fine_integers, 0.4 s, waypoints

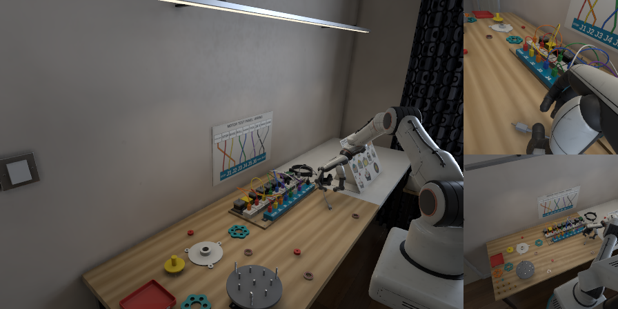R 485 -392 71, -23 37 -90, 84 54 1, 12, tips 24 43 154, 25 91 157, 9 62 105, -14 57 94, -30 56 84. Base. Camera 127 871 717, 57 -75 -35, -79 -61 1
48549,-39213,7062,-13034,-24038,-3175,1247,2430,4255,15441,2462,9101,15671,918,6164,10492,-1372,5750,9377,-2997,5566,8447,0,0,0

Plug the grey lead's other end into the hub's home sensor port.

47031,-36518,559,-12993,-23933,-3010,1251,2385,4204,15512,2463,9060,15657,914,6169,10510,-1376,5755,9396,-2962,5569,8446,-7,6,1
